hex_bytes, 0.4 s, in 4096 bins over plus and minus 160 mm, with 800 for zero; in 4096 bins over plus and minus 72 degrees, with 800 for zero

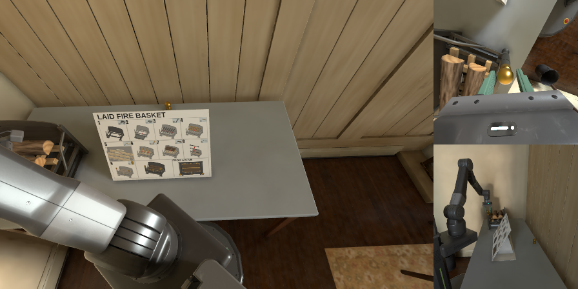R -602 575 278, 1 100 0, 48 -1 -87, 45. Base. Camera 810, 0 83 55, 100 0 0

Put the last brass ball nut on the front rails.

80E807553800800800977800800800
